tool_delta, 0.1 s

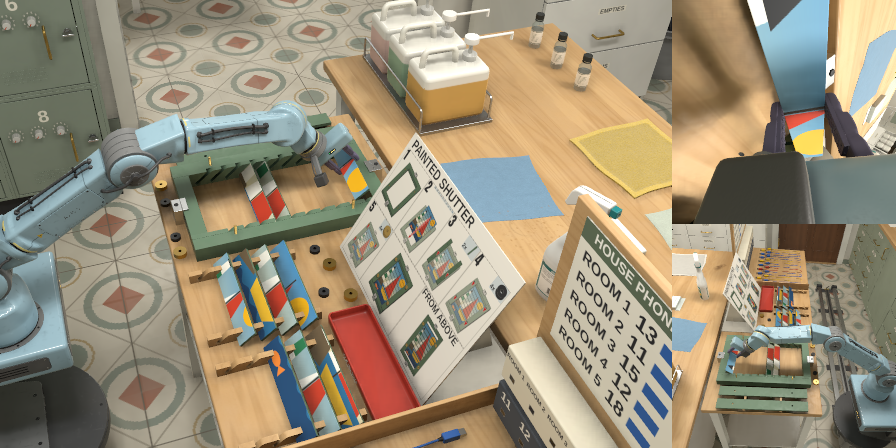R 26 1079 1382, 61 77 21, 74 -64 21, 39. Base. Camera 1968, 1 67 74, 100 -2 0

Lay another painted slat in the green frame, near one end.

R496493504500501501490 B500500500
